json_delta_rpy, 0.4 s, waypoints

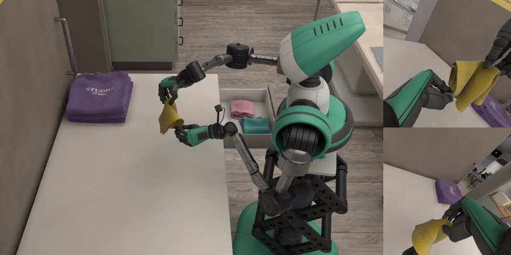R 562 43 1078, 9 -4 -100, 94 -34 10, 12, tips 11 35 123, 21 59 126, 3 64 128, -13 63 123, -30 65 111. L 515 54 955, 85 -44 -30, -46 -89 -1, 0, tips 15 -38 125, 22 -51 126, 6 -49 125, -12 -47 121, -27 -49 109. Base. Camera 134 1310 2139, 19 -72 -67, -97 -26 1

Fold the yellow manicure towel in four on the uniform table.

{"right": {"position": {"x": -0.2, "y": -0.5, "z": 0.5}, "rotation": {"roll": 0.0, "pitch": 0.0, "yaw": -0.1}, "grip": 0.54, "thumb": {"thumb_x": 4.3, "thumb_y": -21.2, "thumb_z": 1.5}, "index": {"index_x": -1.0, "index_y": 21.2, "index_z": -1.5}, "middle": {"middle_x": 1.6, "middle_y": 15.4, "middle_z": -2.4}, "ring": {"ring_x": 0.5, "ring_y": 17.7, "ring_z": -1.3}, "little": {"little_x": 1.8, "little_y": 15.7, "little_z": -1.6}}, "left": {"thumb": {"thumb_x": 5.4, "thumb_y": -43.4, "thumb_z": -25.0}, "index": {"index_x": -3.8, "index_y": 26.0, "index_z": -13.0}, "middle": {"middle_x": -1.4, "middle_y": 11.8, "middle_z": -6.7}, "ring": {"ring_x": 0.0, "ring_y": -0.4, "ring_z": 0.0}, "little": {"little_x": 0.1, "little_y": -0.7, "little_z": 0.0}}, "base": {"forward": -0.1, "left": 0.4, "turn_left": 0.0}}
